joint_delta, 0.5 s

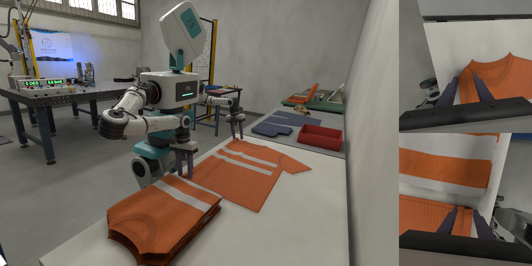R joints 71 64 -94 142 -118 83 -8, 296 -222 832, 11 0 -99, -99 4 -11, 48. L joints -37 57 30 132 58 -85 -70, 317 410 831, 25 -1 -97, 97 -4 25, 48. Torso joints 357. Base. Camera 772 -935 1349, -47 82 -34, 86 51 5

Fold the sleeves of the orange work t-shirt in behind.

R564507535519591536497508 L523528555518562442518509 B500500500
